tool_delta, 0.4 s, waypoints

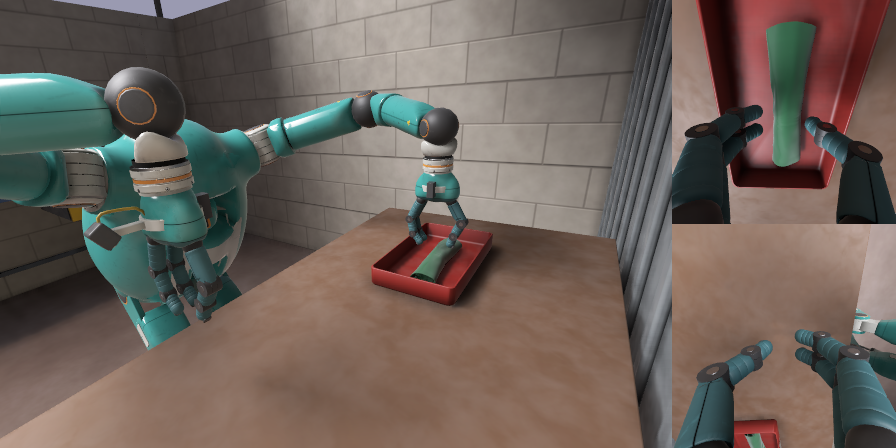R -192 229 368, 0 100 0, -80 0 60, 24, tips 0 -22 146, 12 20 147, -12 20 147. L 201 294 687, 1 100 -1, 82 -2 -58, 47, tips 0 32 146, 12 -31 147, -12 -31 146. Base. Camera 358, -2 34 94, 100 5 0

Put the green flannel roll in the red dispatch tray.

R501500500499500500501t500499500i500501500m500501500 L501472431501500501499t500499500i500499500m500499500
